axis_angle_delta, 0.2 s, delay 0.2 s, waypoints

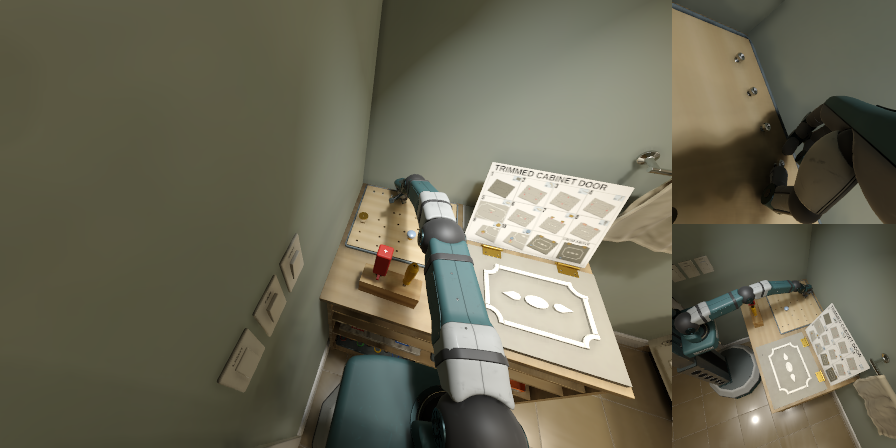R 852 138 17, 17 -19 -97, 90 44 7, 8, tips 17 31 106, 18 63 108, 6 43 74. Base. Camera 13 194 816, 60 18 -78, 28 -96 0

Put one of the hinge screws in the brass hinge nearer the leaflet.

position: 0.1 0.0 0.0; rotation: 0.49 0.33 -0.81 0.9; gripper: 0.1; thumb: 0.0 0.5 0.0; index: 0.0 -0.5 0.0; middle: -0.1 0.0 0.0
base: 0.0 0.0 0.0
